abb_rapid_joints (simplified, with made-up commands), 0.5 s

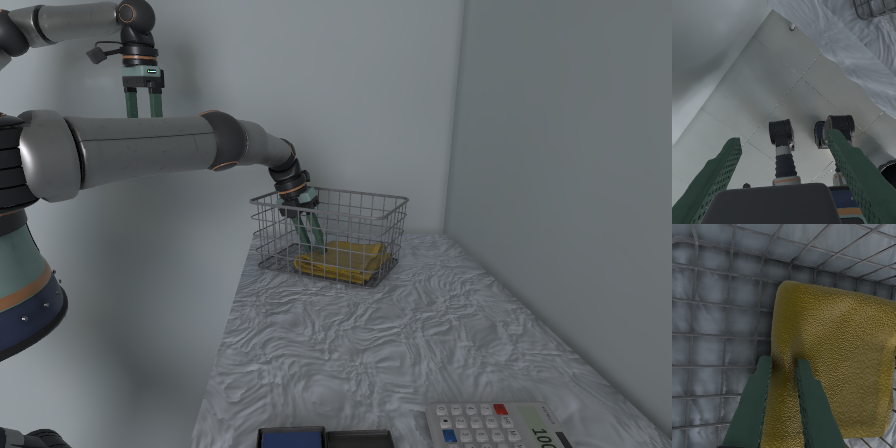R joints 93 1 -115 35 -89 73 18, 656 -141 31, 28 -24 -93, 29 -91 31, 22. L joints 133 26 -106 91 128 -94 61, 405 105 272, 0 0 -100, 0 -100 0, 80. Torso joints 231. Camera -75 -805 361, 74 62 -26, 65 -76 3
T_ROB_R: MoveAbsJ [93.1,0.9,-115.2,35.5,-88.6,72.7,17.5], v10, fine, tool0;
T_ROB_R: g_MoveTo 22.2;
T_ROB_L: MoveAbsJ [132.7,26.2,-105.9,91.2,127.8,-94.3,61.1], v10, fine, tool0;
T_ROB_L: g_MoveTo 80.0;
Set_torso [231.2];

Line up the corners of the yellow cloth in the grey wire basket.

T_ROB_R: MoveAbsJ [94.1,1.4,-115.1,36.9,-88.5,73.4,18.2], v20, fine, tool0;
T_ROB_R: g_MoveTo 30.4;
T_ROB_L: MoveAbsJ [132.7,26.3,-105.9,91.3,127.8,-94.2,61.1], v10, fine, tool0;
